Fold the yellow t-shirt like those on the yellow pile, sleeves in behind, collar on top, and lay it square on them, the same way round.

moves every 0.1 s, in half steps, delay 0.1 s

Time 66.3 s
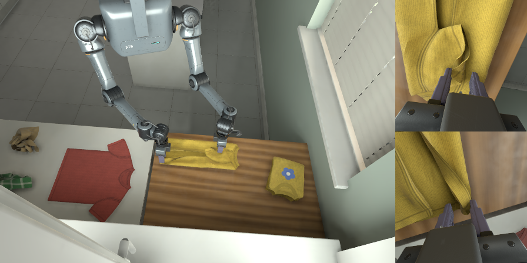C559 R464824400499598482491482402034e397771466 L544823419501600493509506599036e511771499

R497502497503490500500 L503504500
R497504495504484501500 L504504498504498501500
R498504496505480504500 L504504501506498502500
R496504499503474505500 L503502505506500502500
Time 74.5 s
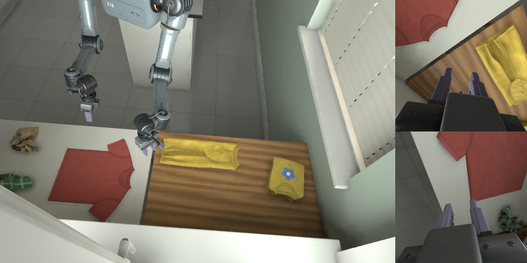C559 R374775431483597483497482402034e368732520 L453773385499600497574503567036e461730468

L506514502500484500500
L507518504500480500500
L509522505502474501500
L510526503502470501500
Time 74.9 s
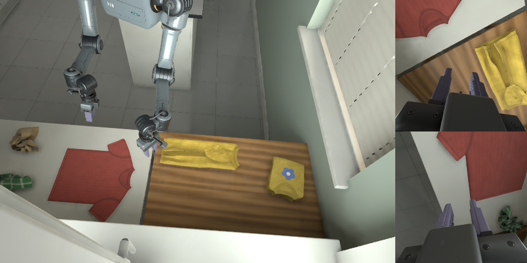C559 R374775431483597483497482402034e368732520 L454777386500600497565503576036e464731469

L510528503500468500500
L512528505501468498500
L512526505502468501500
L511526506502468501500
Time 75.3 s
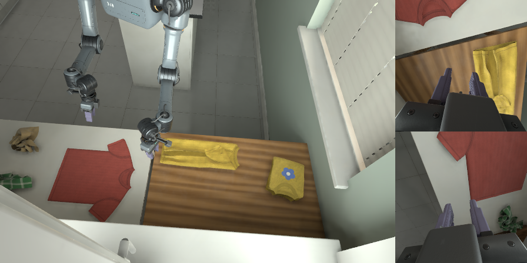C559 R374775431483597483497482402034e368732520 L457783387500600498544502590036e470733471

L511526506502468501500
L509526505500468500503
L509526505500468500500
L511526506502468501500
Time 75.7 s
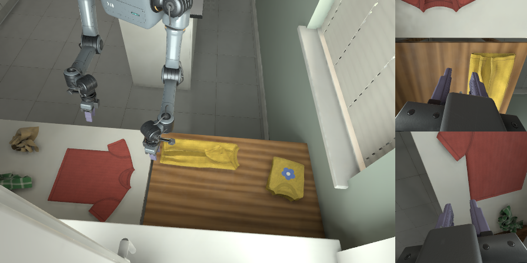C559 R374775431483597483497482402034e368732520 L459789388500600498521501598036e475734472

L511526506502468501500
L509526505500466500500
L509524505500466500500
L511524506502468501500
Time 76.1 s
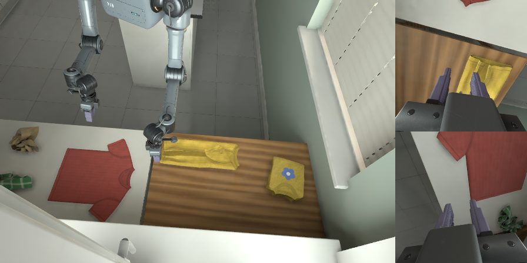C559 R374775431483597483497482402034e368732520 L461794389500600499495501600039e479735474

L508524506502468501500
L508524506500468500500
L509524505500466500500
L511524506500466500500
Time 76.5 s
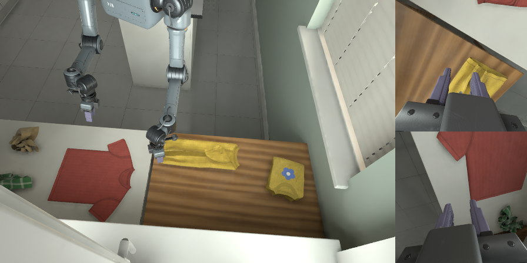C559 R374775431483597483497482402034e368732520 L463800390500600500471500596039e481735476

L508524506500466500500
L508524506500466500500
L508522506498466499500
L508522506500468500500
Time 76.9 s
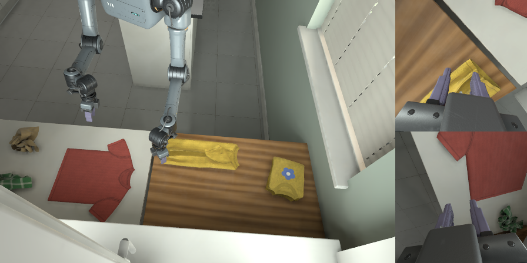C559 R374775431483597483497482402034e368732520 L465805392500600500447500585039e483735478

L508524506500468500500
L508524506500466500500
L509522508500466500500
L508522506500466500500
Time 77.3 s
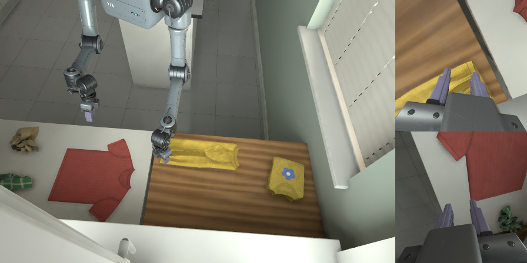C559 R374775431483597483497482402034e368732520 L466810393500600500429500571039e484736479

L506522508500466500500
L505522507500466500500
L506522508500466500500
L506522508500466500500
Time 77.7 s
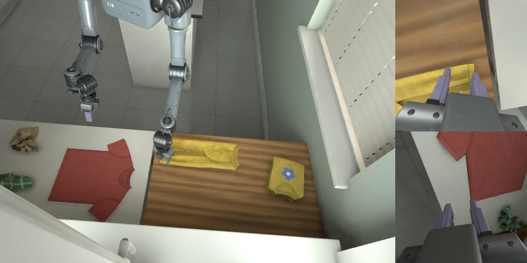C559 R374775431483597483497482402034e368732520 L468815395500600500412500547039e483736480

L506522508500466500500
L504522508501466498500
L502520507500472500500
L503522505498480499500
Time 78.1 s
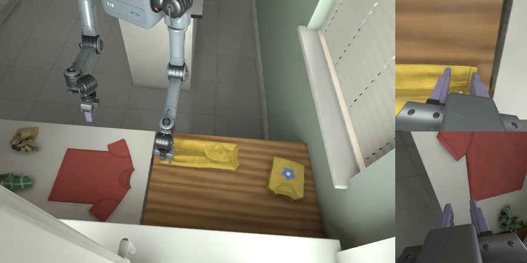C559 R374775431483597483497482402034e368732520 L469819396500600501403500526039e481736481

L505524509498484499500
L505524509500488500500
L502522510500488500500
L501514508500490500500
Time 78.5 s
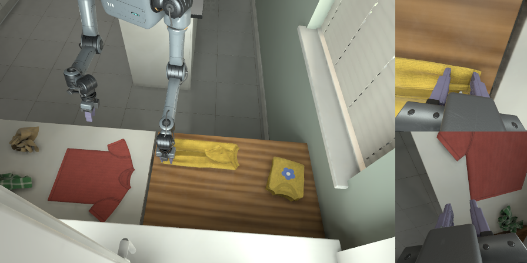C559 R374775431483597483497482402034e368732520 L470825398500600500401500511039e481736482

L501508511500494500500
L501504514500496500500
L500500516
L500500518
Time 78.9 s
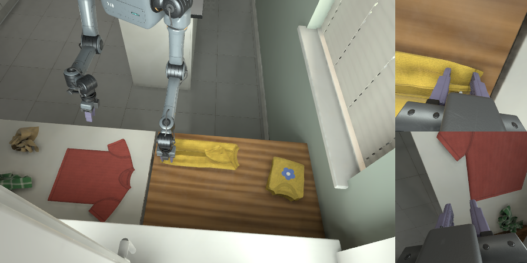C559 R374775431483597483497482402034e368732520 L470827401500600500400500507039e480736483

L500500518
L502500520
L502500520
L502500520
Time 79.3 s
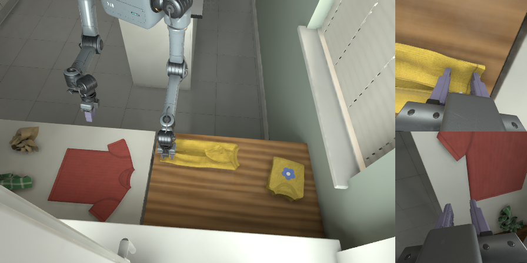C559 R374775431483597483497482402034e368732520 L471827405500600500400500507039e480737487

L500500518
L499500517
L499500517
L502500517
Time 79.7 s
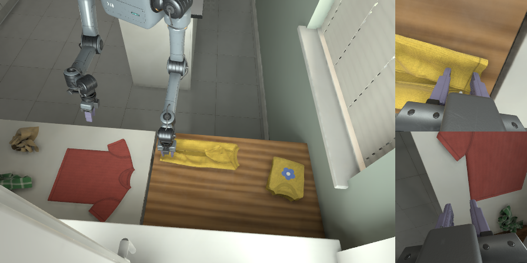C559 R374775431483597483497482402034e368732520 L471827408500600500400500507039e481737492

L502498517
L501498514
L500500513
L500500510
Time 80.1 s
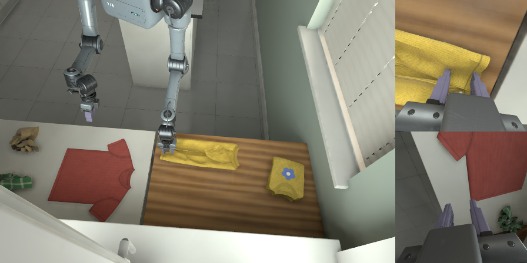C559 R374775431483597483497482402034e368732520 L471826412500600500400500507039e481737495

L501498508
hold
L500500503
hold
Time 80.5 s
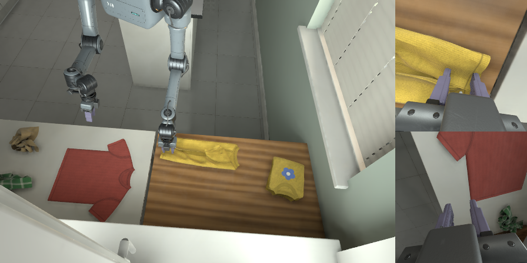C559 R374775431483597483497482402034e368732520 L471826414500600500400500507039e482737497

hold
L500502497
L499502494
L500502490
L500502487
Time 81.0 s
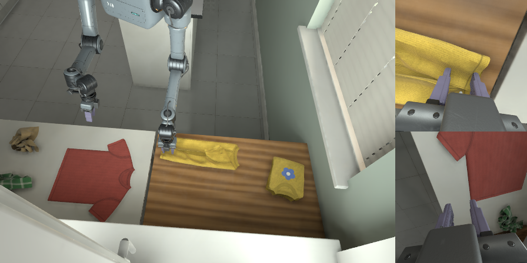C559 R374775431483597483497482402034e368732520 L471826413500600500400500507039e481737496

L499502489
L499500492
L501498493
L501496496
